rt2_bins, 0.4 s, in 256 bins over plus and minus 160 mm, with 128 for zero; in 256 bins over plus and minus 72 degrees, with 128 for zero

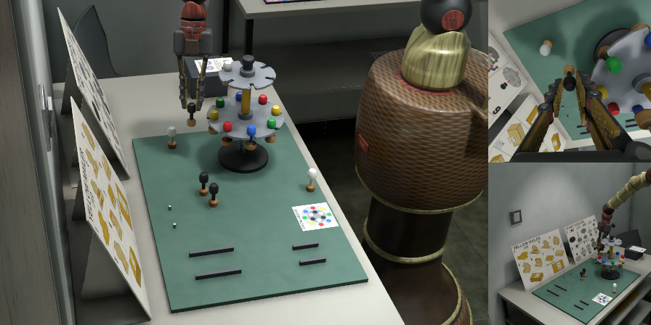R 658 -82 171, 8 25 -96, -95 32 0, 22. Base. Camera 1054 1434 1146, -27 -76 -60, -95 31 4

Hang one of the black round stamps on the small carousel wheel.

0 85 86 173 128 127 123 220 128 128 128
